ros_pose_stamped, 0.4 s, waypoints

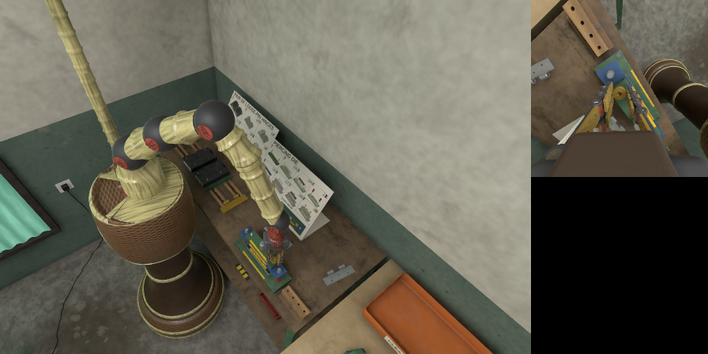R 419 -421 972, 0 0 -100, -95 32 0, 26. Base. Camera 113 -937 2173, 29 58 -76, 91 -41 3
pose: {position: {x: 0.4191, y: -0.4207, z: 0.9725}, orientation: {x: 0.583, y: -0.812, z: 0.000, w: 0.002}}
gripper: {position: 0.0256}
base: {forward: 0.0000, left: 0.0000, turn_left: 0.000}

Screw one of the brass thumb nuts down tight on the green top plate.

pose: {position: {x: 0.4188, y: -0.4210, z: 0.9732}, orientation: {x: 0.181, y: -0.983, z: -0.001, w: 0.002}}
gripper: {position: 0.0000}
base: {forward: 0.0000, left: -0.0002, turn_left: 0.000}
